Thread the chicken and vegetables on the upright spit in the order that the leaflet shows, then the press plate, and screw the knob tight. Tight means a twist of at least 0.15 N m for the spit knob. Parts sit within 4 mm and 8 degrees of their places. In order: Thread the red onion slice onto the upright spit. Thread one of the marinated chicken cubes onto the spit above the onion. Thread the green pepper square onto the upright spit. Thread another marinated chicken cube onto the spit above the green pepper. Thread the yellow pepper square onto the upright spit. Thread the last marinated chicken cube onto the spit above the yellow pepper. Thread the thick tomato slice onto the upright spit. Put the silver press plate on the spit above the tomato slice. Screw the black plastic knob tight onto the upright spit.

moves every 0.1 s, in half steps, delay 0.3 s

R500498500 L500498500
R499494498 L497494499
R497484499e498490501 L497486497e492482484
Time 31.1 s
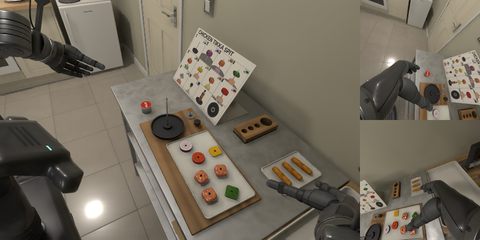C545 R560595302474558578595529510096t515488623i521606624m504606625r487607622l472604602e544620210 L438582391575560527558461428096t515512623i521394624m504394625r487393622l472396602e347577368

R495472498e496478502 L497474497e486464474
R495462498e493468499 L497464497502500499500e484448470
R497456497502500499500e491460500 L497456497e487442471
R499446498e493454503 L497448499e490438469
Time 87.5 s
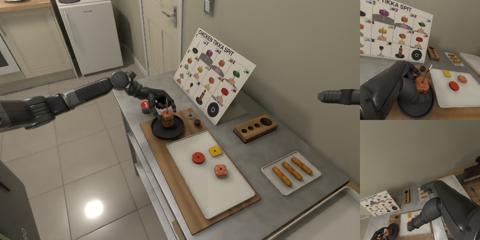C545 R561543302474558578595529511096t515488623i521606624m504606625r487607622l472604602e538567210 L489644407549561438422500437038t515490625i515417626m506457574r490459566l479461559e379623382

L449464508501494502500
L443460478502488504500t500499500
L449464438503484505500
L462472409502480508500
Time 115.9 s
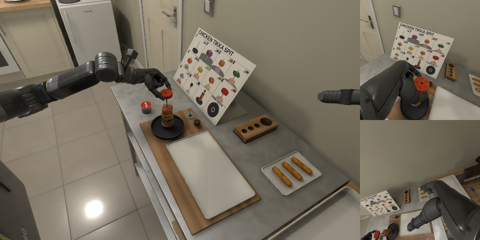C545 R561543302474558578595529511096t515488623i521606624m504606625r487607622l472604602e538567210 L489618407567569474464500407028t515483624i515425626m507455563r490458556l478459551e374614387

L497520499
L497526499
L499534498
L499538498
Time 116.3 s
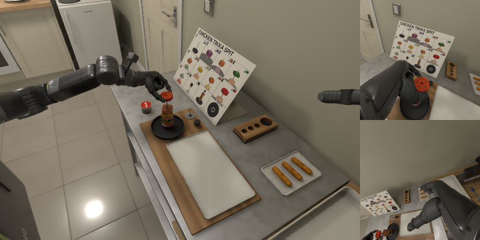C545 R561543302474558578595529511096t515488623i521606624m504606625r487607622l472604602e538567210 L489622407567569474464500407028t515483624i515425626m507455563r490458556l478459551e373616386

L499532498
L497524499t501493499i500507499r500499500
L497512499t500498500i500502500r500499500
Lt500501500i500499500r500501500
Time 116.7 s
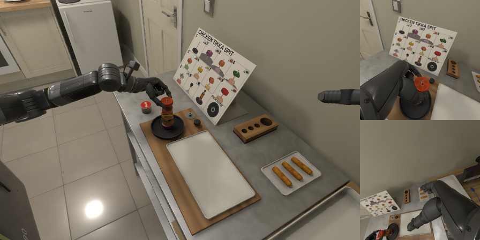C545 R561543302474558578595529511096t515488623i521606624m504606625r487607622l472604602e538567210 L489629407567569474464500407028t515483624i515425626m507455563r490458556l478459551e372619383

Lt500501500r500501500
Lt500502500i500498500
Lt500502500i500498500
Lt500505500i500493500m500500502r500500501l500501501
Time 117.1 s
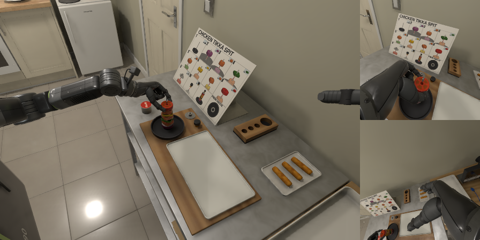C545 R561543302474558578595529511096t515488623i521606624m504606625r487607622l472604602e538567210 L489632407567569474464500407031t515485624i515423626m507455563r490458556l478459551e372619383

Lt500507500i500491500m500501506r500502503l501502503
Lt500505500i500493500m500500506r500501506l500502505
Li500497500m500500506r500501504
Lm500500505r500500503
Lm500501504r500500502l501500502
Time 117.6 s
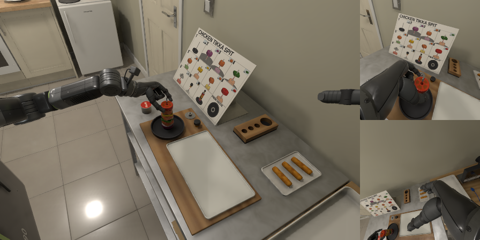C545 R561543302474558578595529511096t515488623i521606624m504606625r487607622l472604602e538567210 L489632407567569474464500407040t515491624i515416626m507456567r490459558l479460553e372619383

hold
Lm499500502r500500502l501500502
Lr500500502l500500502
L496496500m500500501r500500502
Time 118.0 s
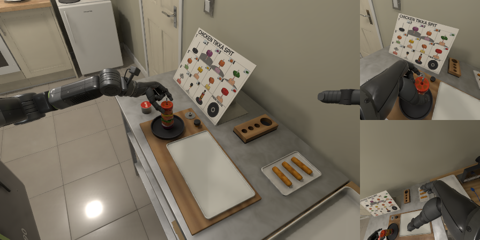C545 R561543302474558578595529511096t515488623i521606624m504606625r487607622l472604602e538567210 L489632407567569474464500407042t515492624i515414626m506457574r490460563l479461558e372619383

L483490506r500500502
L469484514l500500501
L455484536500504500500e455458512
L451490560499506498500t500499500e452448516
L468508583498510496500t500497500m500500499e481462516
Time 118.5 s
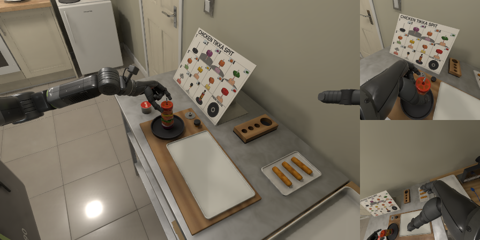C545 R561543302474558578595529511096t515488623i521606624m504606625r487607622l472604602e538567210 L486630409567570474464500407042t515492624i515414626m506456575r490460566l479461559e369617383

L496528595498514496500t501493500i501504500m500500497r500500497l500499498
L525540592498516496500t500499500i500501499m499500500r499500500l501500500
L548544579498516496500t500497500i500502500m499500500
L570546547498516496500t500503500i500499500m500500502r500500502l500500501
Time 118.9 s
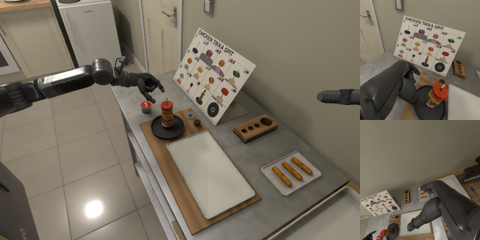C545 R560543302474558578595529511096t515488623i521606624m504606625r487607622l472604602e538567210 L480632424566568469457500409039t515489624i515415626m506456573r490460565l478461559e365610387

L587544512498516496500
L594540489500514496500
L586532482501512497500
L560526483500508500500
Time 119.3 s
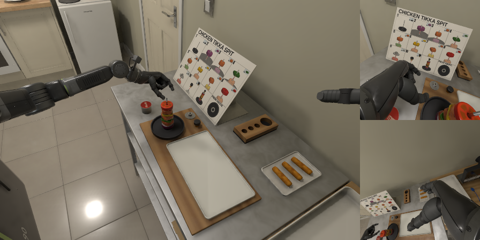C545 R561543303474558577595529510096t515488623i521606624m504606625r487607622l472604602e538567210 L493642436564565459447499415038t515490624i515416626m506457574r490460566l479461560e386614388

L536522488500504500500
L515514495
hold
hold
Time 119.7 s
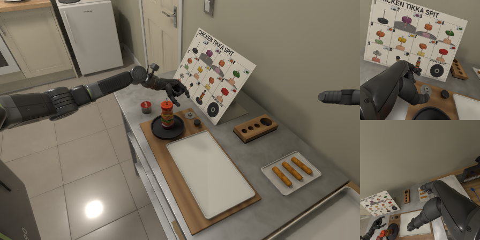C545 R561543302474558578595529511096t515488623i521606624m504606625r487607622l472604602e538567210 L507649433562565455441500419039t515490624i515416626m506457575r490460566l478461560e401616386

hold
L506508493t500497500i500502500
L514518487t500492500i500507500
L520524482t500488500i500511500
L520526482t500489500i500511500
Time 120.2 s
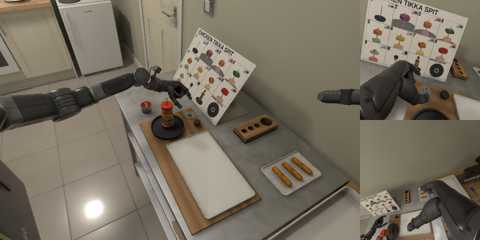C545 R560543302474558578595529511096t515488623i521606624m504606625r487607622l472604602e538567210 L507649433562565455441500419039t515490624i515416626m506457575r490460566l478461560e403617385

L519532484499500498500t500501500i500502500
L514536487t500496499i500506499m500500498r500500499l500500499
L507532492t499500500i500504500m500500499r500500499l501500500
L503522497t500496500r499500500
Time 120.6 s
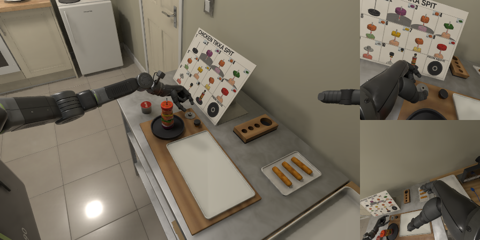C545 R561543302474558578595529511096t515488623i521606624m504606625r487607622l472604602e538567210 L512655429562565455441500419022t515479625i515427626m506457575r490460566l478461560e407619382

L499510498t500497500m500500501r500500501
Lt500496499i500505499r500500499
L497498499t500499500i500501500r501500500
Lt500498500i500504499r500500499
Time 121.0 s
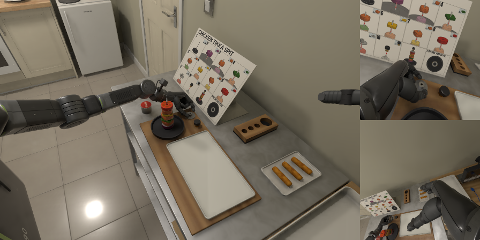C545 R561543302474558578595529511096t515488623i521606624m504606625r487607622l472604602e538567210 L514661428562564455441500419020t515478624i515431626m506457573r490460566l479461559e410620380

Lt500495499i500507498m500500498r500500498l500500498
Lt500497500i500505500m500500501r499500500l500501500
Lt500497501i500502501m500500501r500500501
Lt500498501i500501501l500500501
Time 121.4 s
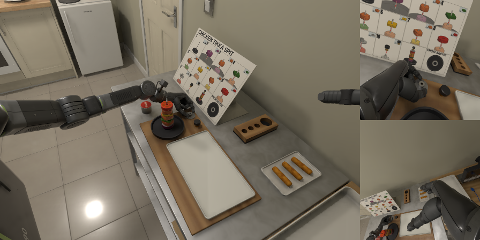C545 R561543302474558578595529511096t515488623i521606624m504606625r487607622l472604602e538567210 L514662428562564455441500419015t515475624i516434625m506457574r490460566l479461560e410620380

Lt500497500i500504500
Lt500495500i500505500
Lt500495500i501505500
Lt500498499i500502499
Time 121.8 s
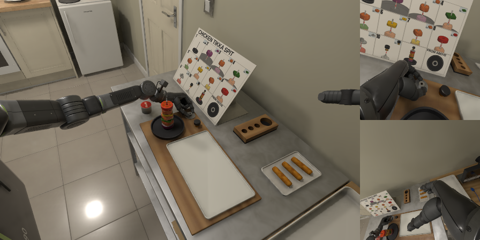C545 R561543302474558578595529511096t515488623i521606624m504606625r487607622l472604602e538567210 L514662428562564455441500419009t515471625i516438625m506457575r490460566l479461560e410620380

Lt500495498i501506498m500500498r500500499l500500499
Lt501490497i502510496m500500497r500500497l500500497
Lt501489497i502511496l501500497
Lt501488497m500500497r500500497
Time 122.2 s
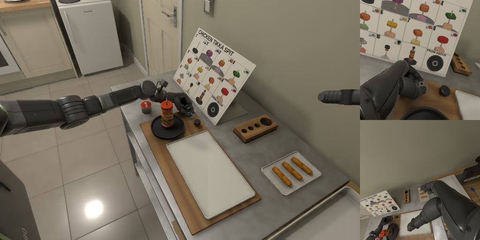C545 R561543302474558578595529511096t515488623i521606624m504606625r487607622l472604602e538567210 L514662428562564455441500419006t515469624i516441625m506457574r490460565l479461559e410620380

L497494499m500500497r500500497l501499498
L497478499t501492498i501507498m500500497l501500498
L497458499t501496499i500504499m500500497r500500497l500500498
L495430498500502500500t501497499i500503499m500500497l500500498
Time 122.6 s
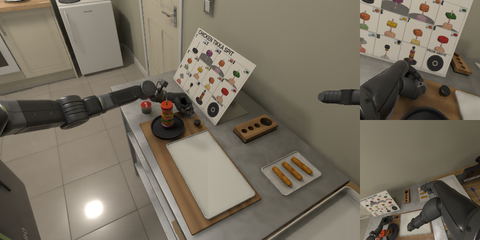C545 R561543302474558578595529511096t515488623i521606624m504606625r487607622l472604602e538567210 L514661428562564455441500419003t515467624i516443625m506456570r490460562l479461556e410620380

L491408495500504500500i500503499r499499498l500499499
L487394491500506500500t501495499l500499499e466468531
L483392488500506500500t501494499i501505499m500499499r499498499e468464530
L476394482500510500500t501493498i501506498m500499498l500499499e468466526
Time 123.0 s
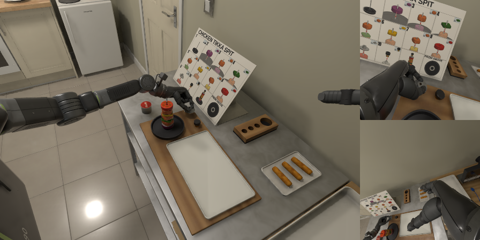C545 R561543302474558578595529511096t515488623i521606624m504606625r487607622l472604602e538567210 L513648428562564454440500420004t515468624i516442625m507456567r490460559l479460554e405617384

L468398473500514500500t501492498i501508498m500499498r500499498l500499499e466468522
L454410462500520500500t501491497i501509497m500500498r500499498l500499498e456474520
L441424453499524498500t501490497i501510497m500500498
L433446445499526498500r500499499
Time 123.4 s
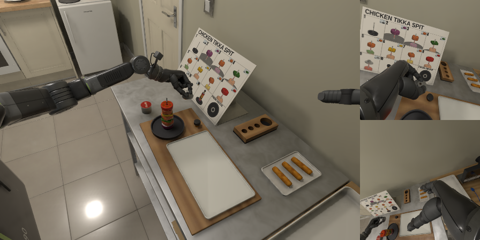C545 R561543302474558578595529511096t515488623i521606624m504606625r487607622l472604602e538567210 L508627424558565451435500424004t515467624i516442625m507455565r490458558l478459553e397610390

L430462444500522500500i502510496
L440486451500514500500m500500499
L454504462
L473514475497504499500
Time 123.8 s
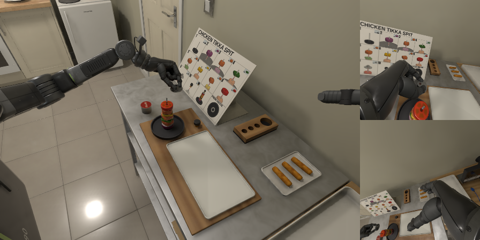C545 R560543302474558578595529511096t515488623i521606624m504606625r487607622l472604602e538567210 L495615413550565442424500435003t515467624i516443625m507455563r490457556l478458551e385607392

L490512492
hold
L499502498
hold
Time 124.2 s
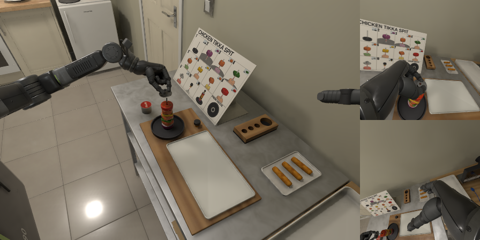C545 R560543302474558578595529511096t515488623i521606624m504606625r487607622l472604602e538567210 L489616407548564440422500437003t515467624i517443625m507455563r490457556l478458551e377608391

Lt502490497i501509497
hold
L502504495
L505510491
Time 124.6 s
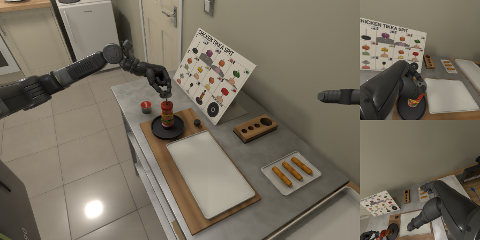C545 R560543302474558577595529511096t515488623i521606624m504606625r487607622l472604602e538567210 L489617407548564440422500437003t515467624i516443625m507455563r490457556l478458551e377609391

L503514492
L501514497
L499516498
L497516499t501494498i501506498
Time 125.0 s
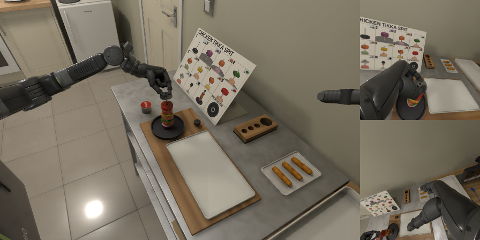C545 R561543302474558578595529511096t515488623i521606624m504606625r487607622l472604602e538567210 L490619406548564440422500438003t516467624i516443625m507455563r490457556l478458551e377610390

L497520499t501497499i500504499m500500501
L497522499m500500502r500501501l501501501
L499520498m500501503r500501502l501501502
L499516498t501497500i501503499
